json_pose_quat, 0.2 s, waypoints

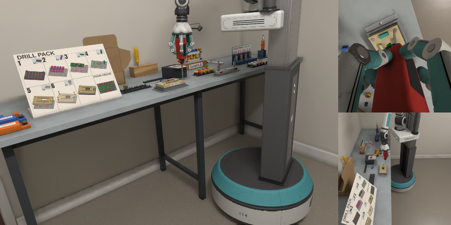R 363 261 1009, 2 7 -100, 15 99 7, 46, tips 0 -19 146, 25 -10 145, 23 29 146, -22 30 146, -26 -9 145. Base. Camera -376 1472 1183, 54 -77 -34, -83 -55 -8
{"arm": {"position": [0.363, 0.261, 1.009], "rotation": [0.010, 0.075, 0.996, 0.035], "gripper": 0.046, "thumb": [0.000, -0.019, 0.146], "index": [0.025, -0.010, 0.145], "middle": [0.023, 0.029, 0.146], "ring": [-0.022, 0.030, 0.146], "little": [-0.026, -0.009, 0.145]}, "base": [0.000, 0.000, 0.000]}

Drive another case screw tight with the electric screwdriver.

{"arm": {"position": [0.363, 0.263, 1.016], "rotation": [0.010, 0.078, 0.996, 0.035], "gripper": 0.031, "thumb": [-0.001, 0.010, 0.127], "index": [-0.014, -0.006, 0.118], "middle": [-0.004, 0.002, 0.126], "ring": [0.006, 0.003, 0.125], "little": [0.014, -0.002, 0.116]}}
